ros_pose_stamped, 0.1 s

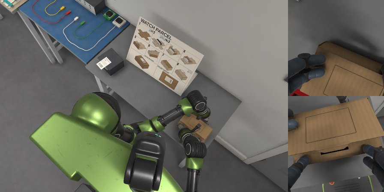R 407 -5 67, 44 -1 -90, -11 -99 -4, 95, tips 0 -57 146, 12 55 147, -12 56 147. L 501 38 62, 0 20 -98, 27 -94 -19, 95, tips 0 88 139, 12 -24 131, -12 -24 131. Base. Camera -2 -26 1349, 30 25 -92, 65 -76 1
right_pose: {position: {x: 0.4074, y: -0.0052, z: 0.0674}, orientation: {x: -0.973, y: 0.057, z: -0.225, w: 0.006}}
right_gripper: {position: 0.0951}
right_thumb: {thumb_x: 0.0000, thumb_y: -0.0566, thumb_z: 0.1456}
right_index: {index_x: 0.0115, index_y: 0.0553, index_z: 0.1466}
right_middle: {middle_x: -0.0115, middle_y: 0.0559, middle_z: 0.1467}
left_pose: {position: {x: 0.5007, y: 0.0384, z: 0.0617}, orientation: {x: -0.985, y: -0.138, z: -0.012, w: 0.100}}
left_gripper: {position: 0.0948}
left_thumb: {thumb_x: 0.0000, thumb_y: 0.0879, thumb_z: 0.1387}
left_index: {index_x: 0.0115, index_y: -0.0239, index_z: 0.1311}
left_middle: {middle_x: -0.0115, middle_y: -0.0242, middle_z: 0.1307}
base: {forward: 0.0000, left: 0.0000, turn_left: 0.000}

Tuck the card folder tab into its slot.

right_pose: {position: {x: 0.4055, y: -0.0052, z: 0.0580}, orientation: {x: -0.974, y: 0.057, z: -0.217, w: 0.013}}
right_gripper: {position: 0.0798}
right_thumb: {thumb_x: 0.0000, thumb_y: -0.0544, thumb_z: 0.1462}
right_index: {index_x: 0.0115, index_y: 0.0483, index_z: 0.1486}
right_middle: {middle_x: -0.0115, middle_y: 0.0554, middle_z: 0.1460}
left_pose: {position: {x: 0.4993, y: 0.0389, z: 0.0581}, orientation: {x: -0.985, y: -0.147, z: -0.011, w: 0.085}}
left_gripper: {position: 0.0953}
left_thumb: {thumb_x: 0.0000, thumb_y: 0.0878, thumb_z: 0.1388}
left_index: {index_x: 0.0115, index_y: -0.0232, index_z: 0.1305}
left_middle: {middle_x: -0.0115, middle_y: -0.0252, middle_z: 0.1313}
base: {forward: 0.0000, left: 0.0002, turn_left: 0.000}
